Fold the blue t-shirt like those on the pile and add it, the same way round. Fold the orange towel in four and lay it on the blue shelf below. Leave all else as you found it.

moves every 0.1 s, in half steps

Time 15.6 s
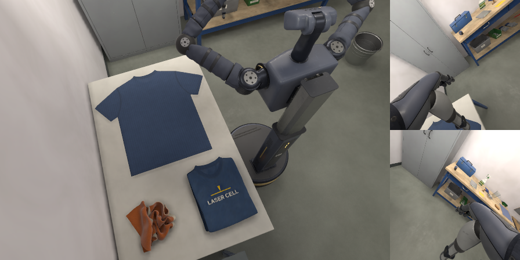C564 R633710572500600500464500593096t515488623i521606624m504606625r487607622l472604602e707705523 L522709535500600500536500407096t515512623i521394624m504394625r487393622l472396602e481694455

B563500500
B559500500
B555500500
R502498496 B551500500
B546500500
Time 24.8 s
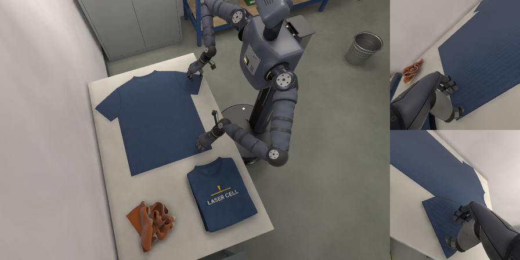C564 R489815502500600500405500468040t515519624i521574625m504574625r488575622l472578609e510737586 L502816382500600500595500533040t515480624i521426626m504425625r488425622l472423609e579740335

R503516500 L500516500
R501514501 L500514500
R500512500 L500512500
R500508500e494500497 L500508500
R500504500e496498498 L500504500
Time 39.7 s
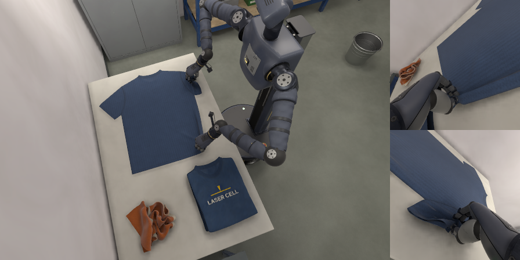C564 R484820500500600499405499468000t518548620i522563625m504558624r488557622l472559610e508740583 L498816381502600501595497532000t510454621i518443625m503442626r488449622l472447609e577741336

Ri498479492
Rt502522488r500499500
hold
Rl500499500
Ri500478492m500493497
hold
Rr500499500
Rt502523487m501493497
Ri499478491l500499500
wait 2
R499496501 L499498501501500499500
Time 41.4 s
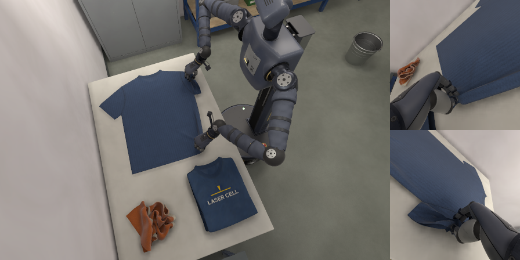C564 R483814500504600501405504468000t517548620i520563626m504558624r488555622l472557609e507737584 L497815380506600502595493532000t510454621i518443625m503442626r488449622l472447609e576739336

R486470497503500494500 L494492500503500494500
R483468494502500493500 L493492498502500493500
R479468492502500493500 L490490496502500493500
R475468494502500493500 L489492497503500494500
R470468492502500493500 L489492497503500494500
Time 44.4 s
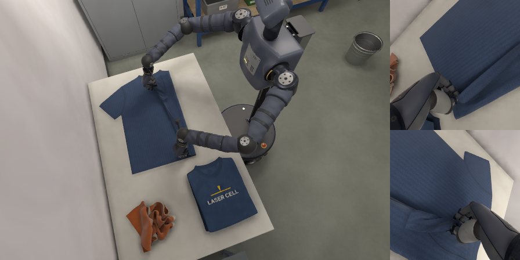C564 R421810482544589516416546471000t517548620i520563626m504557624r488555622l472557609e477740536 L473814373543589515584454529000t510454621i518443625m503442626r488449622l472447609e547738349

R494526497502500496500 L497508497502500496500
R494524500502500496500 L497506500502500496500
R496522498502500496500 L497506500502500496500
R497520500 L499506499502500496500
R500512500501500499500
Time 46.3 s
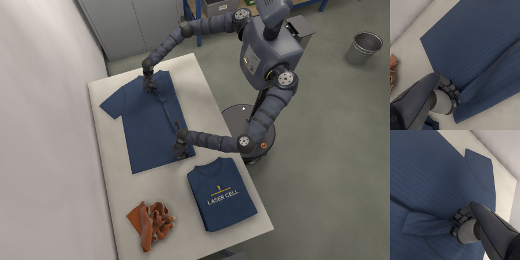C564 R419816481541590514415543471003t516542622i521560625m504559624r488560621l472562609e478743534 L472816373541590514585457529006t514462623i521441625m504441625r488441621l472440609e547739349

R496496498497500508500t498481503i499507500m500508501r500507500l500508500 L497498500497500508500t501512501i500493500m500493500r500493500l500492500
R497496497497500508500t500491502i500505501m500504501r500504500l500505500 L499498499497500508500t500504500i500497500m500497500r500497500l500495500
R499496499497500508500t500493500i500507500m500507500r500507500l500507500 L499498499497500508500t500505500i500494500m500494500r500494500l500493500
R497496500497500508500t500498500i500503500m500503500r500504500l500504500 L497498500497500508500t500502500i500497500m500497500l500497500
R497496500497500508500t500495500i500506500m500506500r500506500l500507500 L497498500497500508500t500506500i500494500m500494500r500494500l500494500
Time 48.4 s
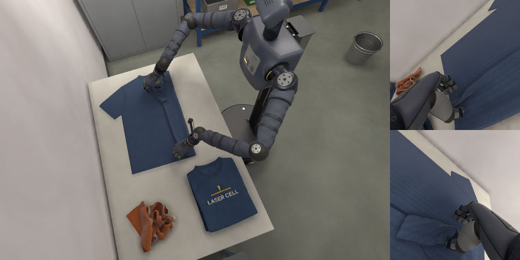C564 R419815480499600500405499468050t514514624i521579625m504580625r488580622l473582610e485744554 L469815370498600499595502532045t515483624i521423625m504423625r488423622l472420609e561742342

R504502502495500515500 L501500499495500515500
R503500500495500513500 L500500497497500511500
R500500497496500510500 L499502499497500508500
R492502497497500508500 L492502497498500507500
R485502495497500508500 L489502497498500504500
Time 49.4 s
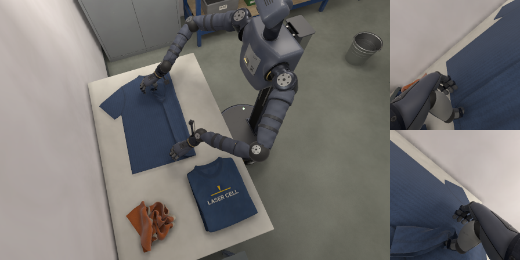C564 R411816477481598494407480469050t514514624i521579625m504580625r488580622l473582610e486749552 L463816368484599495593517532045t515483624i521423625m504423625r488423622l472420609e561744342

R469500491 L482500495
R469500491 L482500495
R465500489e485494470 L480500494
R464500488e484494466 L480500494
R459498489e485494464 L480500494
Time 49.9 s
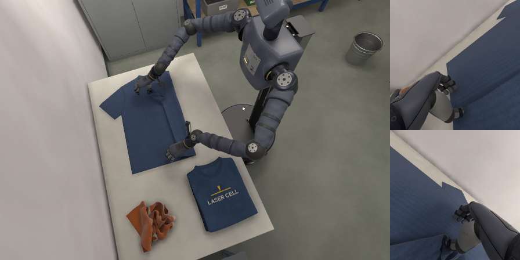C564 R401816474480598493407479469050t515514624i521579625m504580625r488580622l473582610e483749545 L458816367484599495593517532045t515483624i521423625m504423625r488423622l472420609e557745344

R459500489 L479498492
R459500489 L480498494
R462500489 L480500494
R462498489 L480500494
R466500491 L480500494
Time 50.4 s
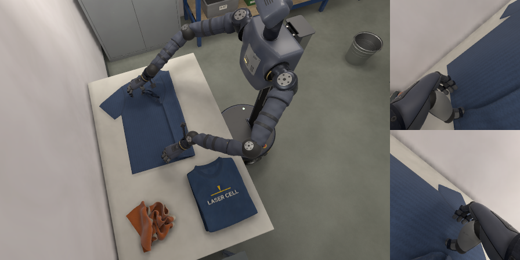C564 R390816471480598493407479469050t515514624i521579625m504580625r488580622l473582610e479748533 L452816365484599494593517532045t515483624i521423625m504423625r488423622l472420609e553744347

R472500494 L482500495
R479498495 L482498495
R483496494r500501500 L485496495t500501500
R487490495 L486490494
R492482497t500499500i500501500m500501500r500502500l500501500 L486484494t500502500i500499500m500499500r500499500l500499500
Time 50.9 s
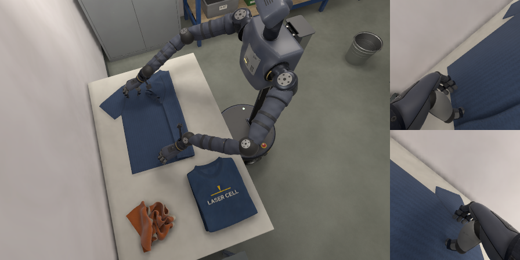C564 R385815469480598493407479469050t515514624i521579625m504580625r488580622l473582610e478747526 L447815363484599494593517532045t515483624i521423625m504423625r488423622l472420609e550744349

R493472498r500501500 L486474497t500501500
R493464498t500498500i500502500m500502500r500502500l500502500 L489468497t500502500i500498500m500498500r500498500l500498500
R494458500 L489462497
R497460500 L489464497
R499474499 L493478498
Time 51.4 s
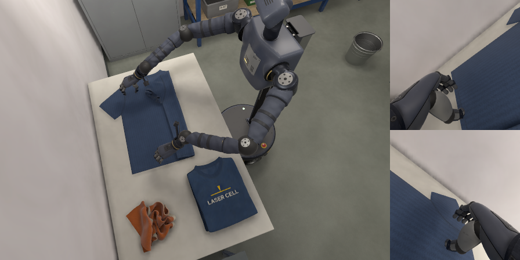C564 R383805469480598494407479469054t514512624i521581625m504582625r488582622l473584610e477743528 L444807362484599495593517532049t515486624i521421625m504421625r488421622l472418609e548740348

hold
hold
L500500500
R501500501 Le499494499
R513496507502498496500e498488516
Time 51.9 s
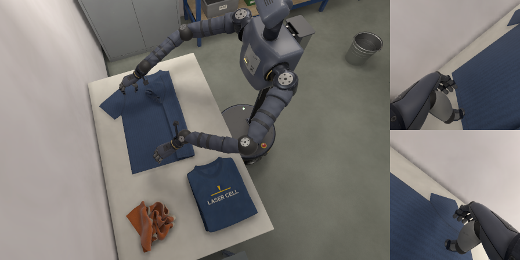C564 R383805469480598494407479469054t514512624i521581625m504582625r488582622l473584610e476743528 L443806362484599494593517532050t515486624i521421625m504421625r488421622l472418609e548739348

R525492512502494493500
R534490515503492492500
R539492518504492490500
R543492519505492487500
R546494522505490487500
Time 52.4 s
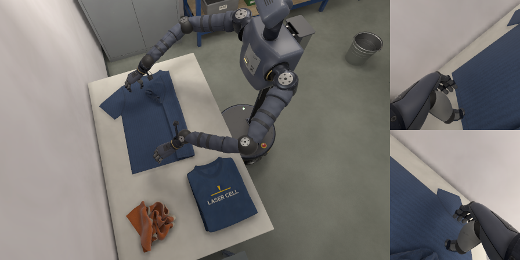C564 R394802474490599496408489462054t514512624i521581625m504582625r488582622l473584610e477739539 L443806362484599494593517532050t515486624i521421625m504421625r488421622l472418609e548739348

R549496522505488487500
R553498524505488487500r500499500
R555498525505486487500e510484543
R556500524507484487500
R562502527507482487500
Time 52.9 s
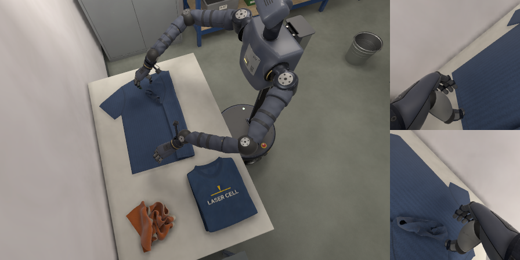C564 R409802481501600501414501449054t514512624i521581625m504582625r488582622l473584610e481736551 L443806362484599494593517532050t515486624i521421625m504421625r488421622l472418609e548739348

R566508528506482489500
R566512528506480489500
R560516526506480489500
R548520521506484492500
R534524515504490496500
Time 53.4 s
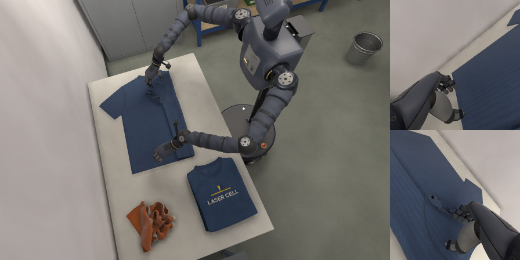C564 R425806488509599508424511436054t514512624i521581625m504582625r488582622l473584610e486735561 L443806362484599494593517532050t515486624i521421625m504421625r488421622l472418609e548739348

R518530508503494497500
R506536503e500504497
R500542500
R499542499
R494528494
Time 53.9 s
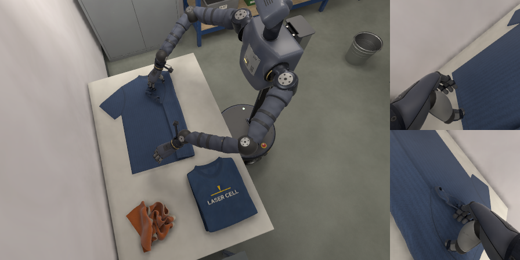C564 R426817489510599509425513435054t514512624i521581625m504582625r488582622l473584610e486738560 L443806362484599494593517532050t515486624i521421625m504421625r488421622l472418609e548739348

R488508490
R482500484
R479500481
R476498481
R476498481
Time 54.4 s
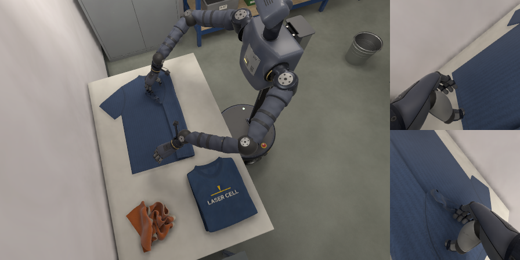C564 R421817484509599508425513435054t514512624i521581625m504582625r488582622l473584610e483739554 L443806362484599494593517532050t515486624i521421625m504421625r488421622l472418609e548739348

R478500482
R479500484
R478498482
R478500482
R478500482
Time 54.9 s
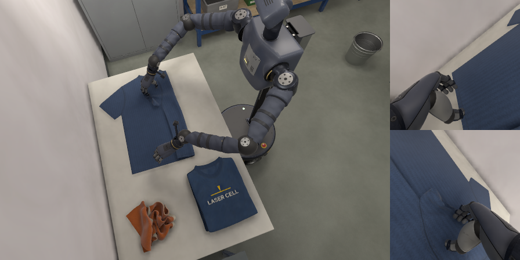C564 R415817479510599509425513435054t514512624i521581625m504582625r488582622l473584610e481741547 L443806362484599494593517532050t515486624i521421625m504421625r488421622l472418609e548739348

R478500482
R478498482
R478500482
R478500482
R478500482
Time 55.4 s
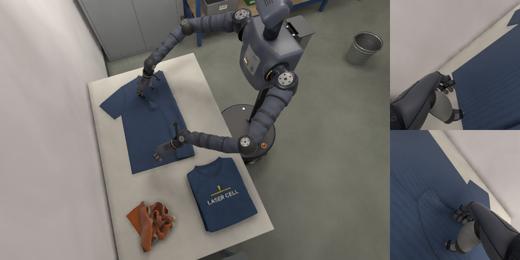C564 R409817474510599508425513435054t514512624i521581625m504582625r488582622l473584610e478742539 L443806362484599494593517532050t515486624i521421625m504421625r488421622l472418609e548739348

R478500482
R478500482
R478500482
R478500482
R479500481
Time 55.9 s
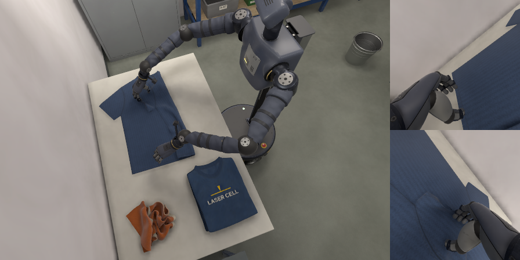C564 R403817469510599508425513435054t514512624i521581625m504581625r488581622l473584610e477744528 L443806362484599494593517532050t515486624i521421625m504421625r488421622l472418609e548739348

R478500482
R476500481
R478496482499502501500
R480480488496508507500
R482462495491514511500e496474531
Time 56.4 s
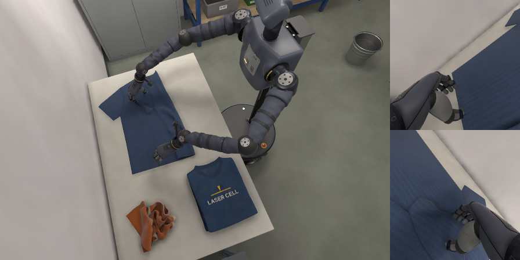C564 R397814465507600506422509438054t515512624i521581625m504582625r488582622l473584610e476744519 L443806362484599495593517532050t515486624i521421625m504421625r488421622l472418609e548739348

R484446504490518512500e493466548
R487440507491518511500
R493460504496510507500
hold
R500500497500500500500
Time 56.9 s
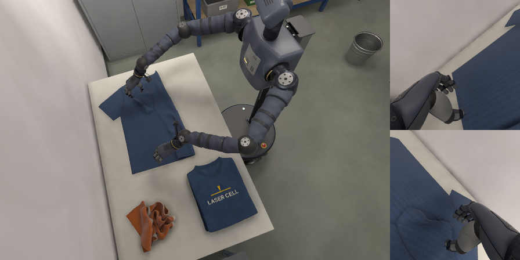C564 R394804466500600500416500445054t514512624i521581625m504582625r488582622l473584610e475737527 L443806362484599494593517532050t515486624i521421625m504421625r488421622l472418609e548739348

hold
R503500503
R517500517500502500500
R533500535501504499500
R544500546502504496500
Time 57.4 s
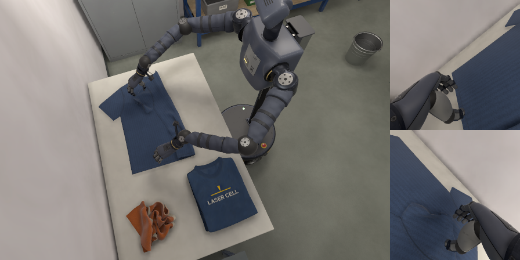C564 R399805470501600501415501447054t515512624i521581625m504582625r488582622l473584610e476737534 L443806362484599495593517532050t515486624i521421625m504421625r488421622l472418609e548739348

R550502552503504494500
R552506555503506494500
R554508554502506496500
R551510551502504496500e523488561
R546510545502502496500
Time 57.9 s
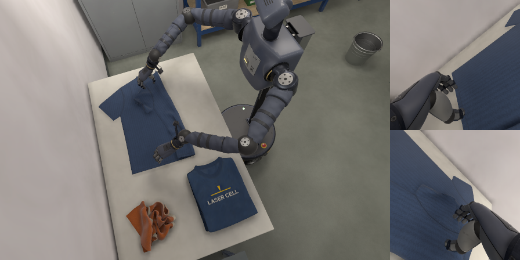C564 R413807485505600503413505451054t515512624i521581625m504582625r488581622l473584610e481734553 L443806362484599494593517532050t515486624i521421625m504421625r488421622l472418609e548739348

R536512538502502496500
R530516532
R525522523
R521528519
R514528514
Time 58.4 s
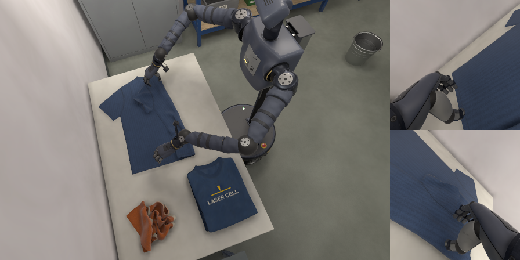C564 R420812492506600503413507452054t514512624i521581625m504582625r488582622l473584610e486735561 L443806362484599494593517532050t515486624i521421625m504421625r488421622l472418609e548739348

R508526509
R504522504
R501516501
R500512500
R500508500
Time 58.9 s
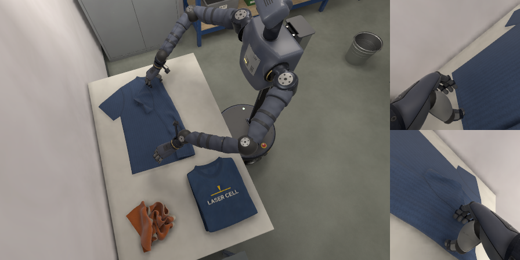C564 R421817493506600503413507452054t515512624i521581625m504582625r488582622l473584610e487737561 L443806362484599494593517532050t515486624i521421625m504421625r488421622l472418609e548739348

R500506500
R501504499
R504502502
R508500503500502500500
R510500504
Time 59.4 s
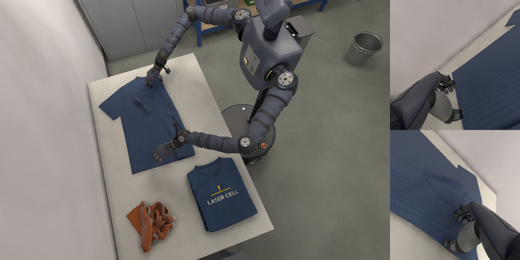C564 R422818494506600503412507453054t514512624i521581625m504582625r488582622l473584610e487738562 L443806362484599494593517532050t515486624i521421625m504421625r488421622l472418609e548739348

R511500506500502500500
R513500507500504500500
R513500507
R513500507500502500500
R513500507500502500500
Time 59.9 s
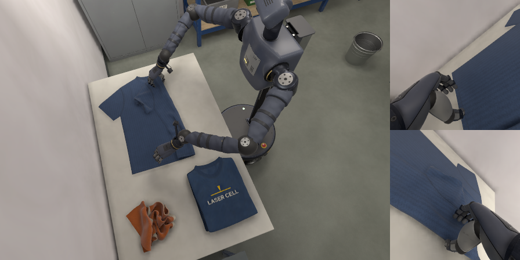C564 R425818495506600503411507455054t514512624i521582625m504582625r488582622l473584610e489738564 L443806362484599494593517532050t515486624i521421625m504421625r488421622l472418609e548739348

R513500507500504500500
R511500506
R511500506500502500500
R513498505500502500500
R514498506500502500500
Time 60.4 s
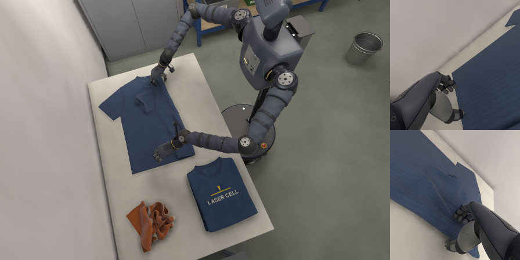C564 R429818497506600503410507457055t514512624i521582625m504582625r488582622l473584610e491737567 L443806362484599494593517532050t515486624i521421625m504421625r488421622l472418609e548739348

R511500506500504500500
R507500504
hold
R500500500
hold
hold
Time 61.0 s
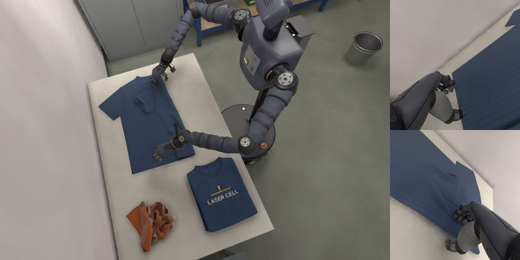C564 R430818498506600503409507458055t514512624i521582625m504582625r488582622l473584610e491737568 L443806362484599494593517532050t515486624i521421625m504421625r488421622l472418609e548739348

L504500524500500497500
L504500551502500493500
L503498569504500490500
L504498574505500487500e471494522
L504498582505500487500e465492527
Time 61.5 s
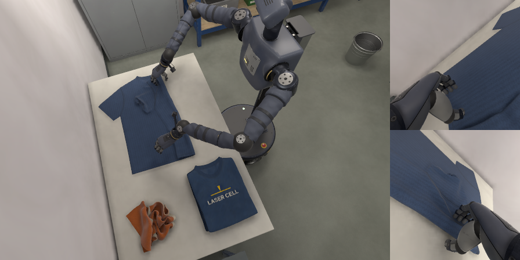C564 R430818498506600503409507458055t514512624i521582625m504582625r488582622l473584610e491737568 L445805378492600497594509532050t515486624i521421625m504421625r488420622l472418609e543739352

L505500586505500487500e464496532
L505502589505500487500
L502500592505500487500
L503500593505500487500
L503500593503500489500
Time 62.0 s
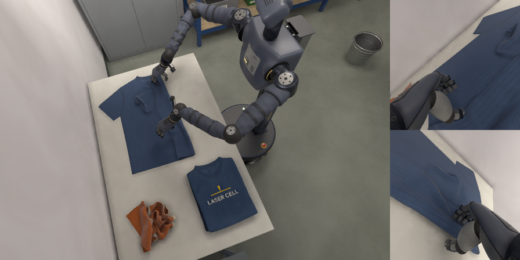C564 R430818498506600503409507458055t514512624i521582625m504582625r488582622l473584610e491737568 L446806403503600501595496532050t515486624i521421625m504421625r488420622l472418609e533740362

L502500589503500492500e462500550
L499498586502500493500e463498551
L498500582e468504553
L495506579e473508553
L495514576e473508556
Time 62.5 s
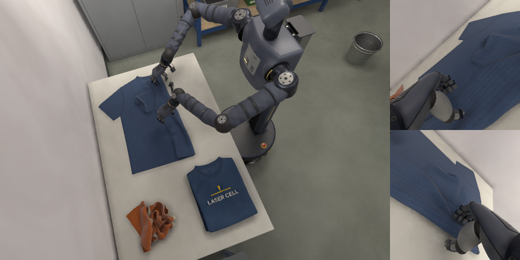C564 R430818498506600503409507458055t514512624i521582625m504582625r488582622l473584610e491737568 L445806426508600502594492532050t515486624i521421625m504421625r488420622l472418609e524741376

L495524576
L494528569
L496530556
L496528537
L498522518
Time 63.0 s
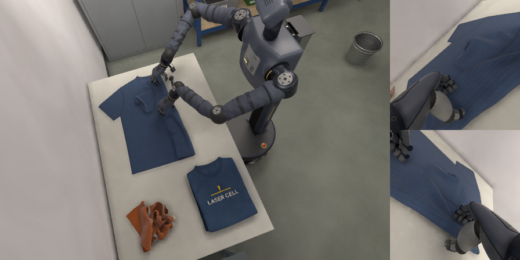C564 R430818498506600503409507458055t514512624i521582625m504582625r488582622l473584610e491737568 L444814441508600502594492532050t515486624i521421625m504421625r488420622l472418609e520745391

L500516506
L501514501
L500512500
L500510500
L500508500
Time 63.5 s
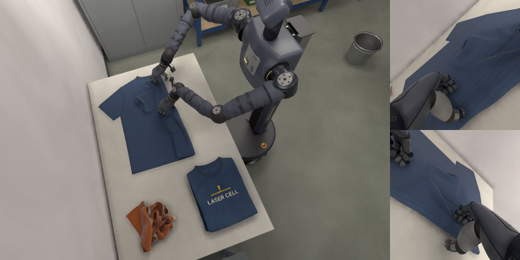C564 R430818498506600503409507458055t514512624i521582625m504582625r488582622l473584610e491737568 L444818442508600502594492532050t515486624i521421625m504421625r488420622l472418609e520748393

hold
R506500503 L504502502
R510502504 L508500506
R513500507501502499500 L510500507
R513500507 L510500507
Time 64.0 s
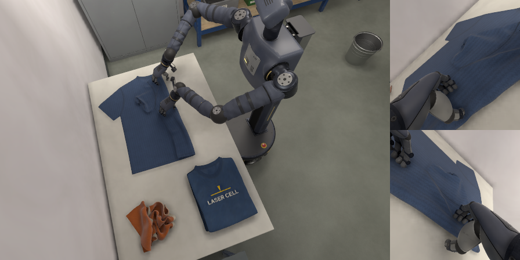C564 R432818499507600503409507459055t514512624i521582625m504582625r488582622l473584610e492737569 L445818443507600502594492532050t515486624i521421625m504421625r488420622l472418609e520748393

R513500507500502500500 L510500507
R513500505500504500500 L510500507
R513500505 L510500507501500499500
R513500507500502500500 L510500507
R513500507500502500500 L510500507
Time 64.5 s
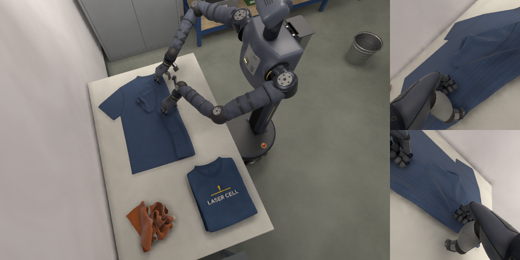C564 R435818501506600503408507461055t514512624i521582625m504582625r488582622l473584610e494737572 L448818445508600503594492532050t515486624i521421625m504421625r488420622l472418609e520749392

R513500507500504500500 L510500507
R513500505 L510500507
R513500505500502500500 L508500506e497492500
R513500507500504500500 L508500506e497494500
R513500507 L510500507
